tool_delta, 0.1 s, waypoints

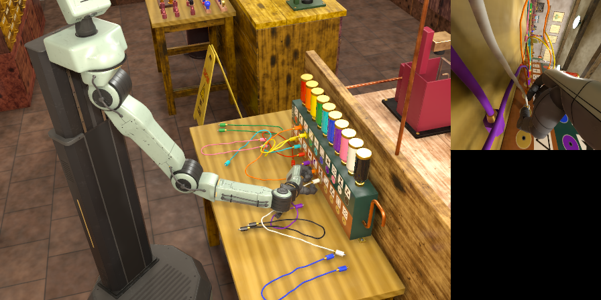R 264 1290 1438, 81 47 34, -27 -21 94, 8, tips 22 37 129, 24 75 131, 8 53 89, -13 48 79. Base. Camera 1331, -4 61 79, 100 6 0

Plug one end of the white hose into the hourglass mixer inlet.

R502500499500500500499t500500500i500499500m500500500r500500501 B500500501
